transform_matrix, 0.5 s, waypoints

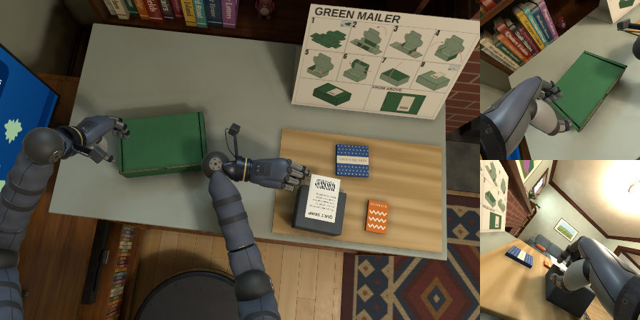R 564 -258 249, -2 -77 -64, -1 -64 77, 14, tips 15 26 124, 15 67 125, 6 44 75, -10 40 66, -22 39 60. L 571 206 305, -18 -18 -97, -97 21 14, 49, tips 15 -15 124, 21 -79 125, 4 -80 125, -12 -80 122, -27 -82 109. Base. Camera 351 -127 1214, 24 3 -97, 11 -99 0
right matrix: 1.000 -0.006 -0.020 0.564 -0.019 -0.642 -0.766 -0.258 -0.008 0.766 -0.642 0.249; gripper: 0.014; thumb: 0.015 0.026 0.124; index: 0.015 0.067 0.125; middle: 0.006 0.044 0.075; ring: -0.010 0.040 0.066; little: -0.022 0.039 0.060
left matrix: -0.178 -0.968 -0.179 0.571 -0.962 0.209 -0.175 0.206 0.207 0.141 -0.968 0.305; gripper: 0.049; thumb: 0.015 -0.015 0.124; index: 0.021 -0.079 0.125; middle: 0.004 -0.080 0.125; ring: -0.012 -0.080 0.122; little: -0.027 -0.082 0.109
base: 0.000 0.000 0.000

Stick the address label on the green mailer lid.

right matrix: 0.996 -0.054 -0.075 0.561 -0.092 -0.641 -0.762 -0.294 -0.007 0.766 -0.643 0.247; ring: -0.010 0.040 0.067; little: -0.021 0.039 0.059
left gripper: 0.050; middle: 0.004 -0.079 0.125; little: -0.028 -0.082 0.109
